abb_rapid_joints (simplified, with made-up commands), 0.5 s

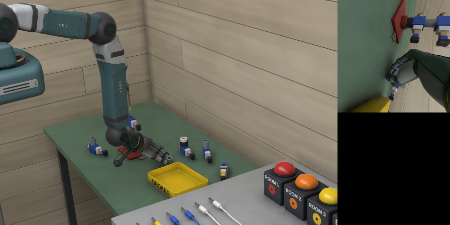R joints -13 98 86 -59 -64, 574 96 720, 62 -41 -67, 51 86 -5, 8, tips 15 34 124, 21 55 124, 4 58 126. Torso joints 832. Base. Camera -279 -1469 1600, 46 81 -37, 85 -52 -8
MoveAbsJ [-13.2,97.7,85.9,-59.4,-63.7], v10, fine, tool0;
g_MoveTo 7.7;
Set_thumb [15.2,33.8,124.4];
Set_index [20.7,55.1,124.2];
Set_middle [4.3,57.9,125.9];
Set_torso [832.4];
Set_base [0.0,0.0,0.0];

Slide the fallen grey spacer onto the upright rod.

g_MoveTo 31.7;
Set_thumb [15.3,18.4,124.6];
Set_index [20.7,71.3,125.1];
Set_middle [4.2,74.5,125.2];
